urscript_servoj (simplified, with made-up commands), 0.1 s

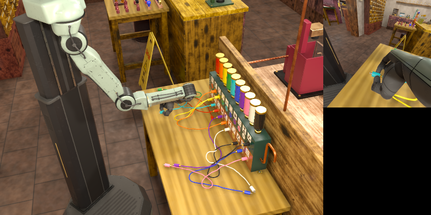R joints -54 20 70 38 -112 -76, 219 386 71, -23 -37 -90, -83 55 -2, 1, tips 22 41 128, 25 68 130, 8 54 75, -14 52 67. Torso joints 742. Base. Camera 1251 -811 1331, -52 60 -61, 78 62 -6
servoj([-0.9414, 0.3488, 1.2263, 0.6684, -1.9530, -1.3219])
rq_move(252)
set_thumb([0.022, 0.041, 0.128])
set_index([0.025, 0.068, 0.130])
set_middle([0.008, 0.054, 0.075])
set_ring([-0.014, 0.052, 0.067])
set_torso([0.742])
set_base([0.000, 0.000, 0.0000])

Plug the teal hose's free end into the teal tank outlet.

servoj([-0.8989, 0.3038, 1.3550, 0.7173, -1.9402, -1.1555])
rq_move(255)
set_thumb([0.025, 0.060, 0.118])
set_index([0.028, 0.049, 0.119])
set_middle([0.008, 0.054, 0.076])
set_base([0.000, 0.000, 0.0002])
